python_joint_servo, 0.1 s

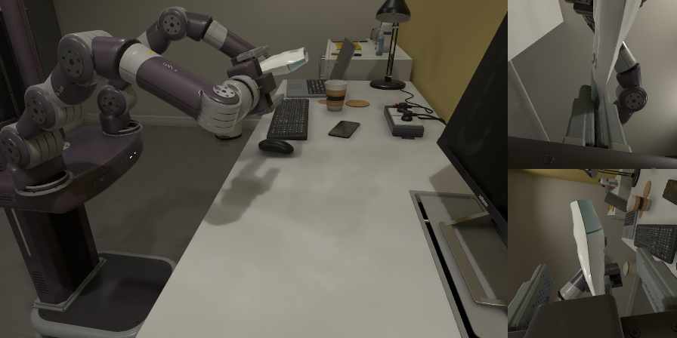R joints 13 50 -10 73 -87 -91 139, 611 -87 284, 22 97 5, 32 -2 -95, 94. L joints 8 34 8 81 -97 -101 -54, 506 31 248, -9 -100 0, -35 3 94, 6. Torso joints 470. Camera 740 -862 448, -19 88 -44, 98 20 -3
right.servo_j([0.227, 0.867, -0.172, 1.272, -1.522, -1.595, 2.425])
right.gripper.move(0.094)
left.servo_j([0.139, 0.598, 0.142, 1.406, -1.699, -1.761, -0.946])
left.gripper.move(0.006)
torso.move(0.470)

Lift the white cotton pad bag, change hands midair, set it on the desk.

right.servo_j([0.212, 0.869, -0.172, 1.267, -1.513, -1.583, 2.427])
left.servo_j([0.140, 0.599, 0.143, 1.406, -1.697, -1.762, -0.950])
left.gripper.move(0.000)
